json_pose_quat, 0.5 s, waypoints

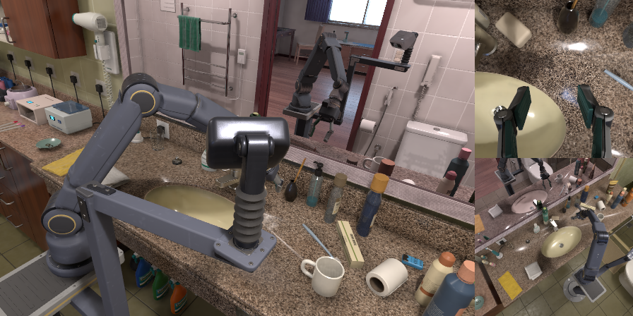R 584 -260 1067, 54 7 -84, 11 -99 -1, 58. Camera -128 -589 1594, 74 46 -49, 56 -82 6
{"arm": {"position": [0.584, -0.260, 1.067], "rotation": [0.021, -0.958, -0.054, -0.281], "gripper": 0.058}}

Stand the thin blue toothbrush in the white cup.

{"arm": {"position": [0.595, -0.449, 0.992], "rotation": [0.001, -0.964, -0.010, -0.266]}}
